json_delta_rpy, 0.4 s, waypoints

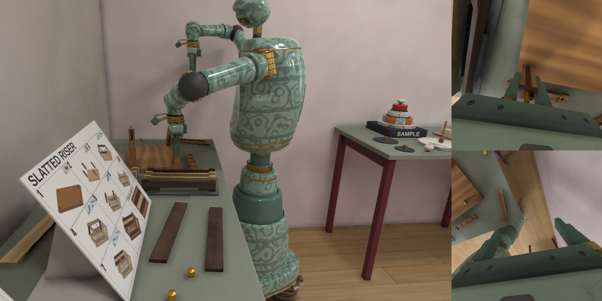R 360 -344 372, 0 -1 -100, -1 -100 1, 110. L 377 188 80, 0 0 -100, 28 -96 0, 27. Base. Camera 182 1414 485, -1 -95 -31, -100 0 4

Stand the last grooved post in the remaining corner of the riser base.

{"right": {"position": {"x": 1.7, "y": 0.6, "z": 0.1}, "rotation": {"roll": 0.4, "pitch": -0.1, "yaw": 0.6}}, "left": {"position": {"x": -1.1, "y": 0.3, "z": -15.3}, "rotation": {"roll": -0.2, "pitch": 0.4, "yaw": 0.1}, "grip": 0.00}, "base": {"forward": 0.0, "left": -0.1, "turn_left": 0.0}}
